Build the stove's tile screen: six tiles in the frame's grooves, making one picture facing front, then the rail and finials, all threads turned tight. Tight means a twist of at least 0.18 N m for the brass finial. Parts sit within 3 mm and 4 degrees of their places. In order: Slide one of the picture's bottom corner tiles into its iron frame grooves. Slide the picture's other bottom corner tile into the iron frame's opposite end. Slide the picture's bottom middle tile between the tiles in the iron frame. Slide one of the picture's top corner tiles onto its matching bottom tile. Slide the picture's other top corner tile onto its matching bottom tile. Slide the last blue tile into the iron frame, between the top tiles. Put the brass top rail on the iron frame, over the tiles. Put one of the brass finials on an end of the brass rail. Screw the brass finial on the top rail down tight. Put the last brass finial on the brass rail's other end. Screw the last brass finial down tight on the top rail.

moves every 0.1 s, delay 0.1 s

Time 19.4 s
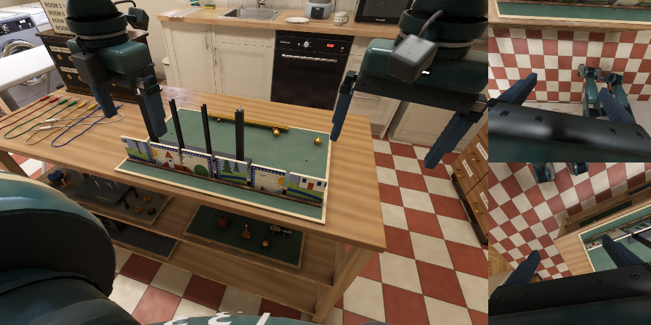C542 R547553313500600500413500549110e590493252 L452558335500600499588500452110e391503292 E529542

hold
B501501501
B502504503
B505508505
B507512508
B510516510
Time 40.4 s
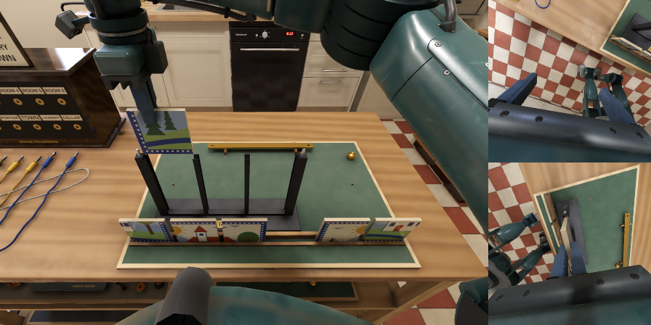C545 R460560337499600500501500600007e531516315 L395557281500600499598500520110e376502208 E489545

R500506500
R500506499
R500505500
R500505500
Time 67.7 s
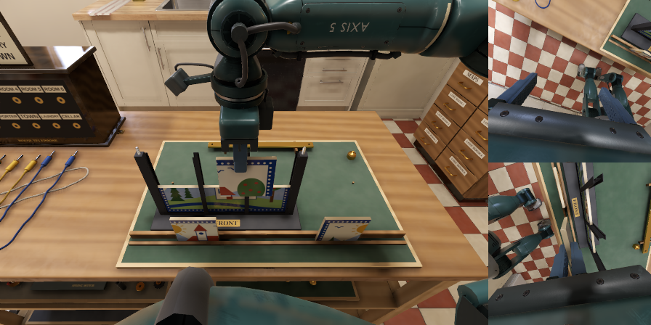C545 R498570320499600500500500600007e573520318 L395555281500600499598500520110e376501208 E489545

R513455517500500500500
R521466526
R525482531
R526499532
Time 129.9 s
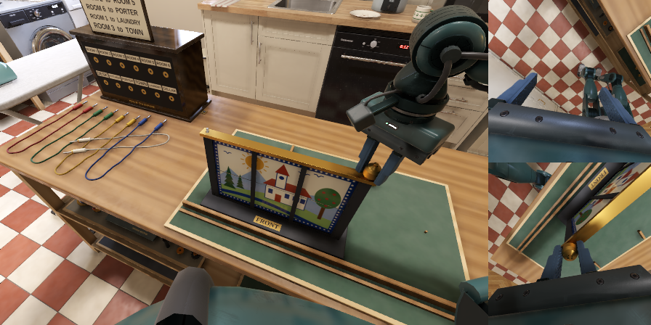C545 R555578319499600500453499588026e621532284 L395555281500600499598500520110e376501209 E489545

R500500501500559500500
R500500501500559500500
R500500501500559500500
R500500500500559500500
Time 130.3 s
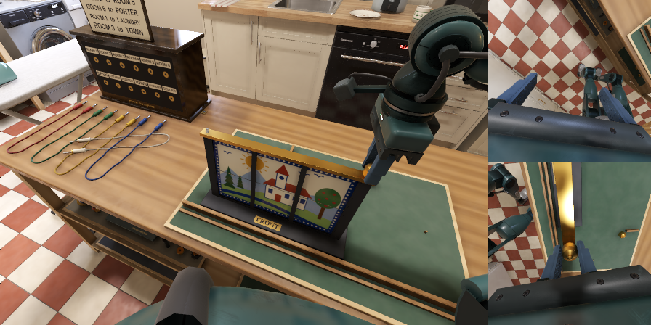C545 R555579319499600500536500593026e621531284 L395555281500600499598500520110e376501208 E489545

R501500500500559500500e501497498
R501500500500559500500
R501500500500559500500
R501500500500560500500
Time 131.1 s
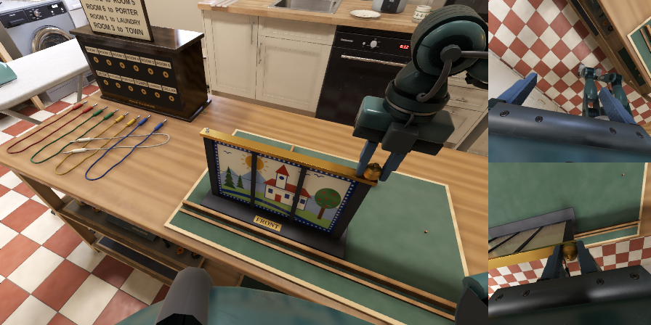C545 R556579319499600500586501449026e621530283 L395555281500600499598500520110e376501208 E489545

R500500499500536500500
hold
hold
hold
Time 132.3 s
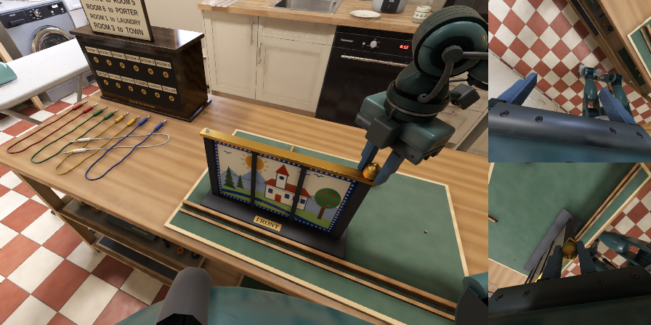C545 R556579319499600501542501409026e621530283 L395555281500600499598500520110e376501209 E489545

R500500500500514500500
hold
R500500500
hold
R500500500500501500520
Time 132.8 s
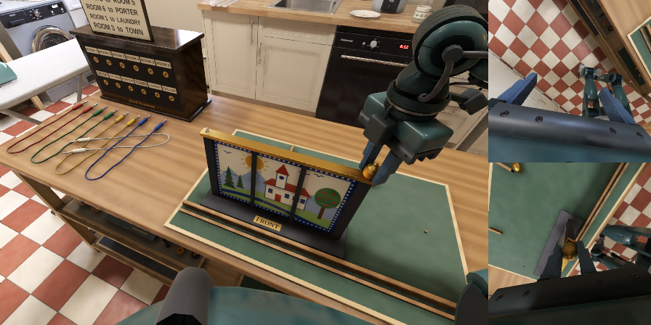C545 R556579319499600500528501404026e621529283 L395555281500600499598500520110e376501209 E489545

R500499500
R500498500
R500498500
R500496500
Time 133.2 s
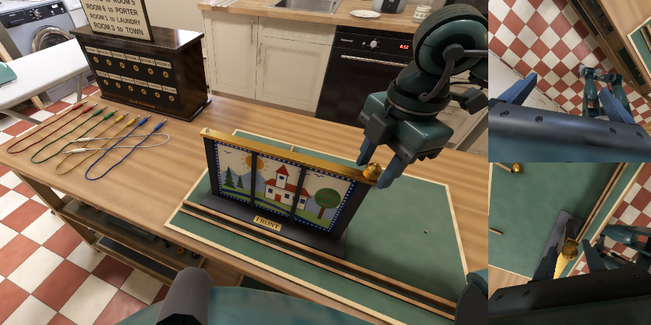C545 R556578319499600500527501404046e621529283 L395555281500600499598500520110e376501208 E489545

R500490500
R501482501
R506473506
R513469513500499500500
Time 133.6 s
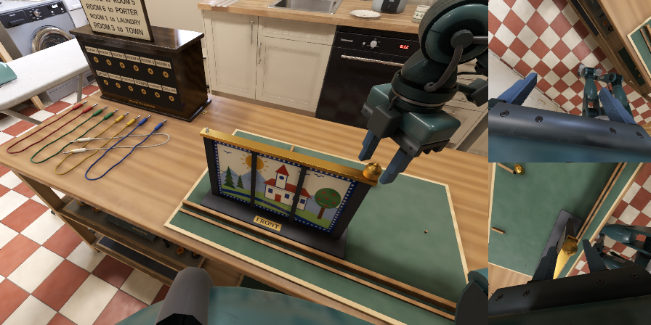C545 R556574319499600501527501404046e621528283 L395555281500600499598500520110e376501208 E489545

R523480524500493500500
R532494534500485500500
R537507538500472499500
R536516537500461499500
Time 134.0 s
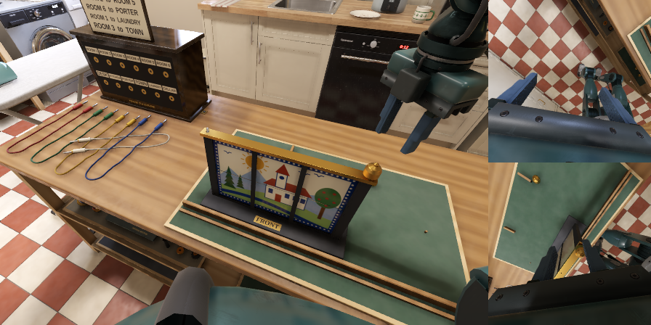C545 R565565329498600500537501407046e622528282 L395555281500600499598500520110e376501209 E489545

R532525533500454500500
R528531529500451500500e501506500
R523536524501449500500e499505503
R519539521501449500500
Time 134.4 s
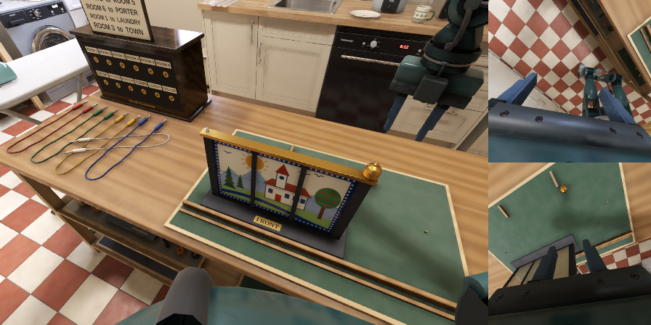C545 R579575342499600499585501447046e622531282 L395555281500600499598500520110e376501208 E489545

R518541519501449500500
R517542518501450500500
R516543517501450500500
R516545517501451500500
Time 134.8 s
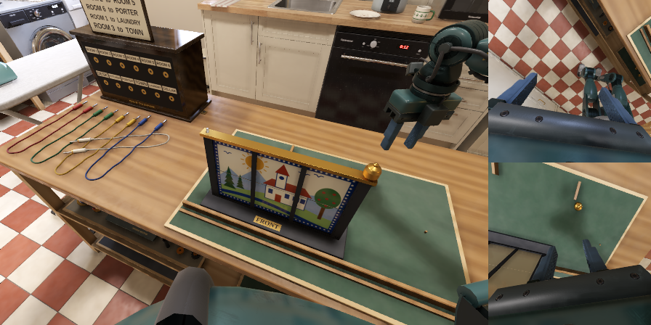C545 R586589350499600500600501509046e621534284 L395555281500600499598500520110e376501208 E489545

R514546514500455500500e493508511
R510546510500461500500e493508511
R506545507501473500500e493509510
R503543504501485500500
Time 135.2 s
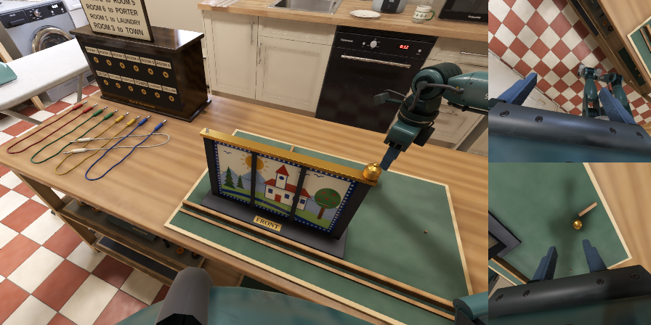C545 R593611357500600499567501574046e618538289 L395555281500600499598500520110e376501208 E489545

R501535502500493500500
R500526500
R500513500
hold
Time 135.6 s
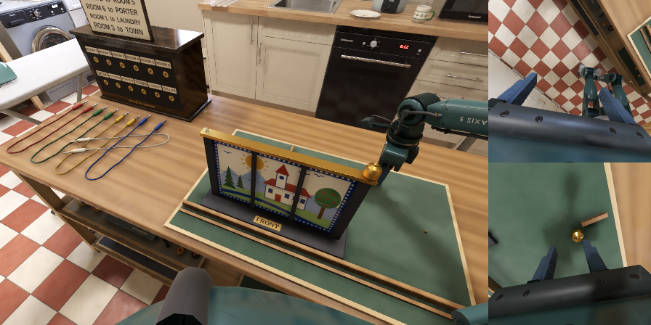C545 R594625358500600499556500583046e615542293 L395555281500600499598500520110e376501208 E489545

hold
R502503507501506500500
R504507513501511500500
R503514512500512500500
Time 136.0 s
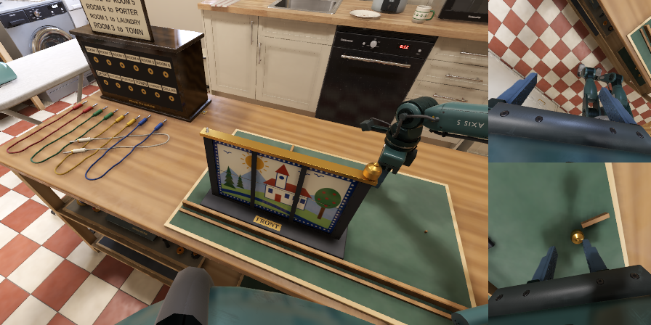C545 R595628359500600500559500581046e615543294 L395555281500600499598500520110e376501209 E489545

R501519507500510501500
R501520502500506500500
R501516500
R500509500
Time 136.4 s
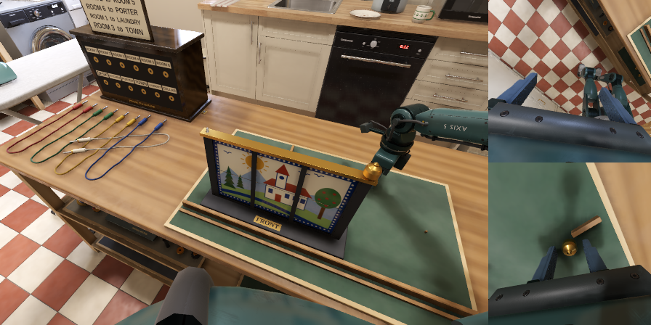C545 R596635362500600500569500572046e611546297 L395555281500600499598500520110e376501208 E489545

hold
hold
R500500500500500500460
R500500500500500500460
R500500500500500500460
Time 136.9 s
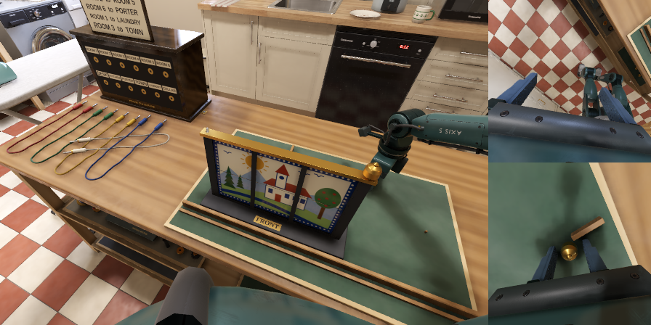C545 R596637362500600500570500572045e611547298 L395555281500600499598500520110e376501209 E489545

R500500500500500500465
hold
hold
R500498500
R500488500
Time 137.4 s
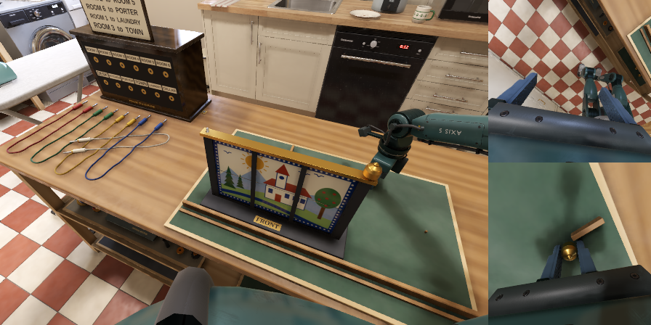C545 R596637362500600500570500572027e611547298 L395555281500600499598500520110e376501209 E489545

R499475500
R497463500
R493455500500499500500
R483452499500495500500e505481495 Le500499500
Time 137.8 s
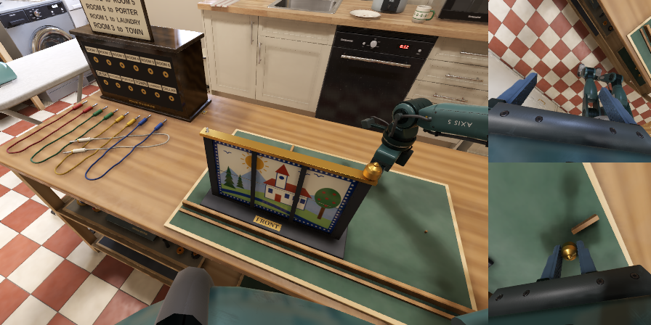C545 R595628362500600500570500572027e613544296 L395555281500600499598500520110e376501208 E489545

R473453498500489500500
R465455498500479500500
R461456498500470500500
R459457497499464500500
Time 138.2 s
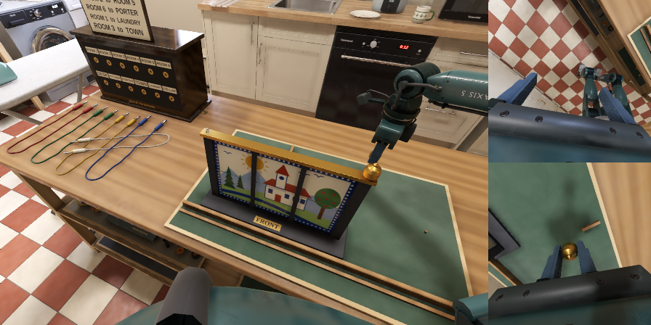C545 R585608362500600501556499583027e614537295 L395555281500600499598500520110e376501209 E489545

R459457497499460500500
R458458497500457500500
R458459497500454500500e483482514
R456462497499453500500e479482516
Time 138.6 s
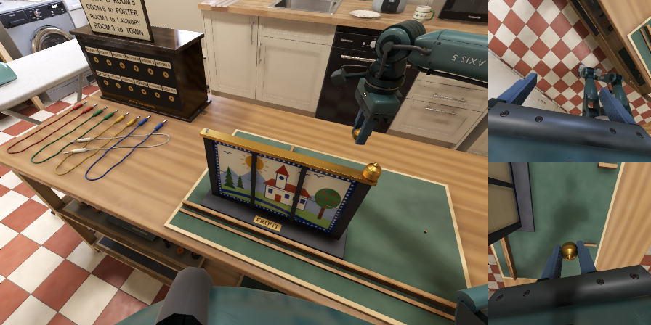C545 R567590360500600501502499600027e609531299 L395555281500600499598500520110e376501208 E489545

R454466497499453500500e476484517
R451473497500452500500e473487518
R449479497500453500500e470490519
R447485497499454501500e467492519
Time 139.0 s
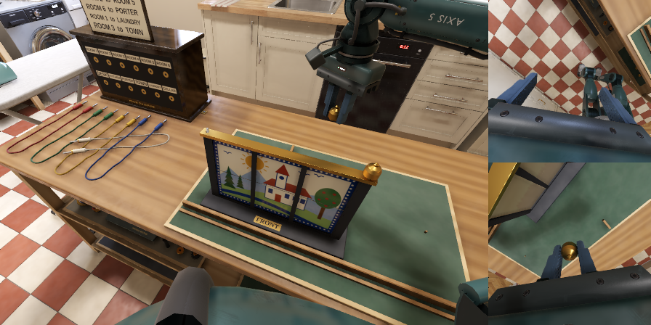C545 R547575359500600501437500578027e599524306 L395555281500600499598500520110e376501208 E489545

R447492496499455500500
R446496496500457500500
R446499496500459501500
R446500497500461501500
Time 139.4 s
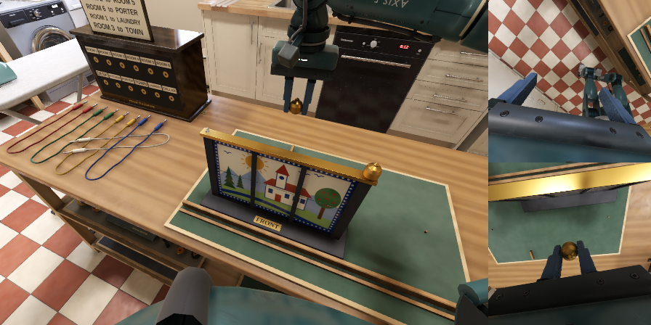C545 R525571358500600500402500522027e584522314 L395555281500600499598500520110e376501208 E489545

R447500497500464500500
R447499497500467500500
R447500496500471501500
R448500496501479501500e454498503
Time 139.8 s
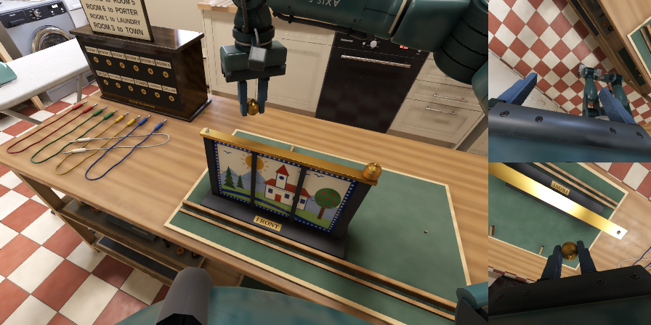C545 R502571357500600500405500469027e566522320 L395555281500600499598500520110e376501208 E489545

R451501497501487500500e455497499
R463506498
R478512498
R491509500500500501500
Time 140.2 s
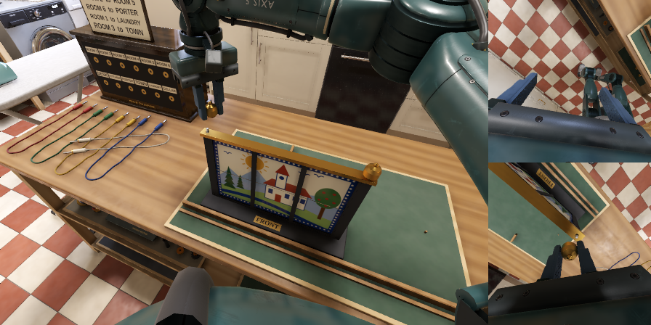C545 R482572356500600500414500449027e547523320 L395555281500600499598500520110e376501209 E489545

R498503500
hold
hold
hold
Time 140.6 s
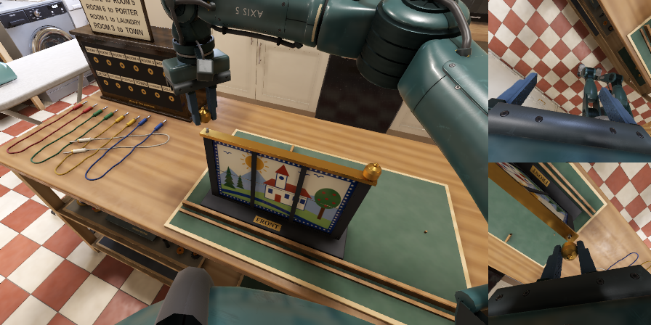C545 R479574355500600500414500448027e545524320 L395555281500600499598500520110e376501209 E489545

R501500498
R502500496
R502500494
R502499494
